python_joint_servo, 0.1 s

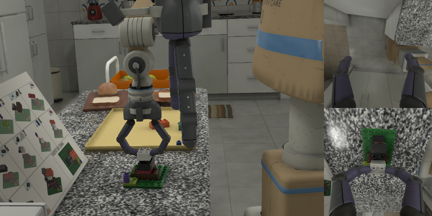R joints 88 5 -114 83 -65 0 0, 381 -107 67, 0 0 -100, -98 21 0, 26, tips 0 -22 129, 0 20 130. L joints 142 -11 124 113 49 37 -101, 334 426 323, 0 0 -100, 0 -100 0, 126, tips 0 75 146, 0 -74 147. Torso joints 532. Base. Camera 383 943 473, -5 -96 -26, -100 6 -4
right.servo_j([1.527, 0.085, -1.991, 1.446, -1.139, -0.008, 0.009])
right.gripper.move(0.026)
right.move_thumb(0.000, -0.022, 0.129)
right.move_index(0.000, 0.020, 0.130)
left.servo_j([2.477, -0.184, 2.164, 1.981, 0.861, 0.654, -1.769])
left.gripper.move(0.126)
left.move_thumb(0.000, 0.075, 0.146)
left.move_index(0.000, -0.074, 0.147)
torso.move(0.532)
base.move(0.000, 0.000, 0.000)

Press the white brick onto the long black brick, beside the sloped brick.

right.servo_j([1.527, 0.089, -1.992, 1.447, -1.138, -0.009, 0.006])
right.gripper.move(0.011)
right.move_thumb(0.000, -0.009, 0.123)
right.move_index(0.000, -0.001, 0.118)
